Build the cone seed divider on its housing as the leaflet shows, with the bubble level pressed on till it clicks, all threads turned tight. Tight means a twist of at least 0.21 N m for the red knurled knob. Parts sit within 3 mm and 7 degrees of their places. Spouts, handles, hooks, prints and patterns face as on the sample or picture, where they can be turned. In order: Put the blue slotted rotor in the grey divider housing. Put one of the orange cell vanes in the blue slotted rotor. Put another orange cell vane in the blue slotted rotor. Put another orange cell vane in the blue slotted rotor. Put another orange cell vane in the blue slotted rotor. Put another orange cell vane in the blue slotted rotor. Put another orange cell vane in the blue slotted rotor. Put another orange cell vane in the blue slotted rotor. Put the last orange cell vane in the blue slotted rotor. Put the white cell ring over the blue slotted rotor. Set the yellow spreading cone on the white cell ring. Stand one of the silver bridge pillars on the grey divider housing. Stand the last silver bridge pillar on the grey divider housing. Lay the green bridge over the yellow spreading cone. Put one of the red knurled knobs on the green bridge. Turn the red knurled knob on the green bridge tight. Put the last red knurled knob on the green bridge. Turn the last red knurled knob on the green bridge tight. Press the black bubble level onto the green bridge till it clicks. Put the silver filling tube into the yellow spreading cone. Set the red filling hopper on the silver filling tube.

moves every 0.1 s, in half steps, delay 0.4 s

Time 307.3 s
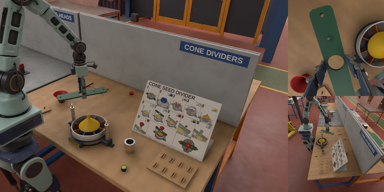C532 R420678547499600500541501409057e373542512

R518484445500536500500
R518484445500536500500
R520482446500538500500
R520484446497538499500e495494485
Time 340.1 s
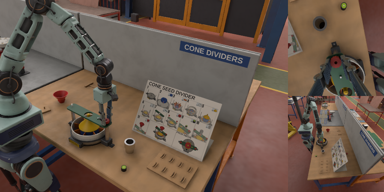C532 R462678487500600501435500424030e400548502

R501496497498604501500
R501496497498582501500
R501496497498558501514
R501496497498532501500
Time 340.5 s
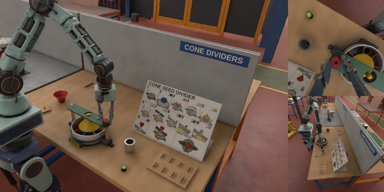C532 R462678487500600501400500504030e400552512

hold
hold
R498502501500496500500
R498502501500478500500
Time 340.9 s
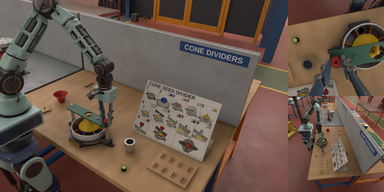C532 R462678487500600500417500556032e400554517

R499500498500454500500
R499500498500428500500e500488478
R500500500500406500500
R500500500500394500500
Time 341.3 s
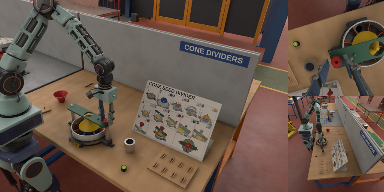C532 R463678487500600500418500557044e400555517

R500500500500392500500
R500500500501394502500
R500500500501392502500
R500500500500390500500
